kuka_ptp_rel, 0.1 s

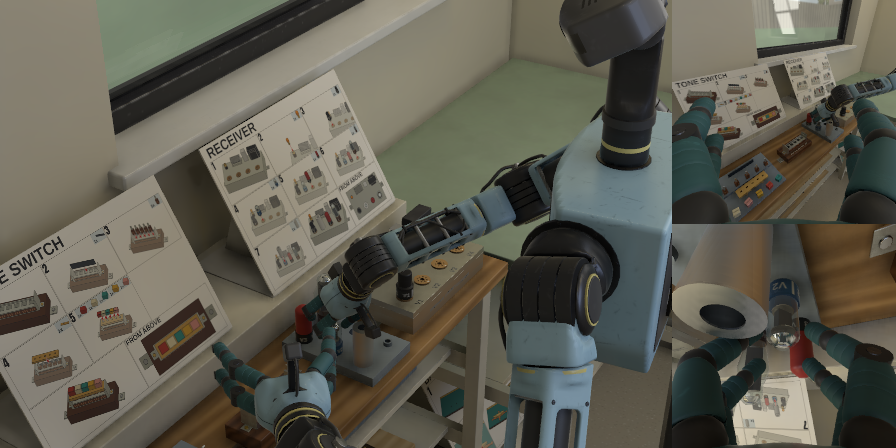R joints 42 22 -69 86 12 -84 -1, 546 -131 84, 49 -27 -83, 49 87 0, 34, tips 18 -25 131, 19 25 131, -19 25 131, -19 -25 131. L joints -13 26 59 117 -61 91 -143, 361 376 420, 63 -77 -7, -78 -63 -2, 112, tips 19 66 131, 19 -66 131, -19 -66 131, -19 66 131. Torso joints 809. Base. Camera -176 1293 1241, 38 -77 -52, -90 -43 -2

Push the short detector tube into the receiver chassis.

R: PTP_REL {A1 0.03, A2 -0.08, A3 0.01, A4 -0.18, A5 0.01, A6 0.09, A7 -0.05}
R: GRIP(9.0)
R: SET_thumb({thumb_x 0.0, thumb_y 1.1, thumb_z 0.0})
